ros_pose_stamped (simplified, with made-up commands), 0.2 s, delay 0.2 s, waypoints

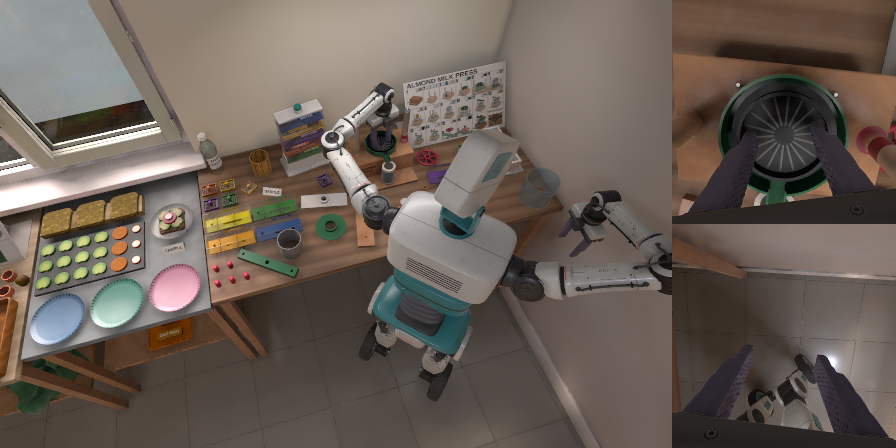R 383 -349 129, 0 0 -100, -75 -66 0, 70. L 510 458 131, 0 0 -100, 87 -50 0, 61. Base. Camera -607 -68 1391, 44 32 -84, 52 -86 -5
right_pose: {position: {x: 0.3829, y: -0.3491, z: 0.1286}, orientation: {x: 0.911, y: -0.412, z: 0.001, w: 0.000}}
right_gripper: {position: 0.0698}
left_pose: {position: {x: 0.5095, y: 0.4583, z: 0.1306}, orientation: {x: -0.865, y: -0.502, z: 0.001, w: 0.000}}
left_gripper: {position: 0.0607}
base: {forward: 0.0000, left: 0.0000, turn_left: 0.000}

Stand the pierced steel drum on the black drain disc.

right_pose: {position: {x: 0.3828, y: -0.3492, z: 0.1286}, orientation: {x: 0.911, y: -0.412, z: 0.002, w: 0.002}}
left_pose: {position: {x: 0.5098, y: 0.4582, z: 0.1320}, orientation: {x: -0.865, y: -0.503, z: 0.000, w: -0.002}}
left_gripper: {position: 0.0554}
base: {forward: -0.0001, left: 0.0000, turn_left: 0.000}
